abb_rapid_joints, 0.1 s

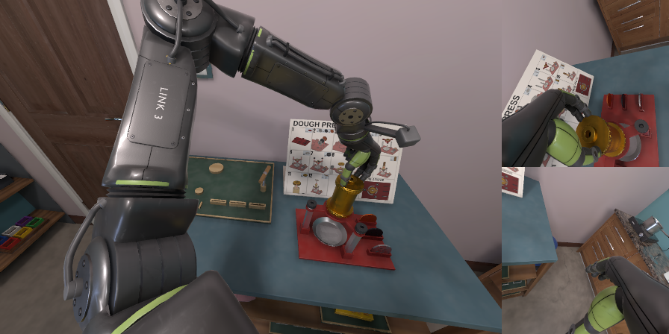R joints 61 69 -34 127 -111 95 -133, 423 -296 251, 0 0 -100, 100 0 0, 96, tips 15 -12 123, 21 106 124, 4 106 125, -13 107 122, -28 104 102. L joints 144 34 -145 106 106 -41 47, 509 184 251, -9 -1 -100, -98 16 9, 48, tips 15 -14 125, 24 -76 125, 6 -76 125, -10 -43 56, -22 -42 51. Torso joints 412. Base. Head 51 38. Camera 76 65 574, 50 61 -62, 77 -63 0
T_ROB_R: MoveAbsJ [60.9,68.6,-34.0,127.2,-110.6,95.2,-133.2], vmax, fine, tool0;
T_ROB_R: g_MoveTo 96.0;
T_ROB_R: Set_thumb [15.0,-12.0,123.1];
T_ROB_R: Set_index [21.1,105.7,124.2];
T_ROB_R: Set_middle [4.0,106.3,125.3];
T_ROB_R: Set_ring [-12.5,106.7,121.6];
T_ROB_R: Set_little [-28.1,104.4,102.2];
T_ROB_L: MoveAbsJ [144.4,34.1,-145.5,105.9,105.9,-40.8,47.4], vmax, fine, tool0;
T_ROB_L: g_MoveTo 47.5;
T_ROB_L: Set_thumb [14.6,-13.5,124.6];
T_ROB_L: Set_index [24.4,-76.1,125.2];
T_ROB_L: Set_middle [6.2,-76.1,124.9];
T_ROB_L: Set_ring [-10.1,-43.0,55.9];
T_ROB_L: Set_little [-21.9,-42.0,50.9];
Set_torso [411.8];
Set_base [0.0,0.0,0.0];
Set_head [50.8,38.1];

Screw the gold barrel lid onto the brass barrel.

T_ROB_R: MoveAbsJ [60.8,68.6,-34.1,127.2,-110.7,95.1,-133.2], vmax, fine, tool0;
T_ROB_L: MoveAbsJ [144.3,28.8,-144.7,107.3,97.3,-50.6,79.9], vmax, fine, tool0;
T_ROB_L: g_MoveTo 32.9;
T_ROB_L: Set_thumb [16.0,-36.4,120.7];
T_ROB_L: Set_index [22.6,-65.8,123.5];
T_ROB_L: Set_middle [5.7,-66.0,122.4];
T_ROB_L: Set_ring [-10.4,-42.4,56.2];
T_ROB_L: Set_little [-21.5,-41.9,51.1];
Set_base [-0.1,0.0,0.0];
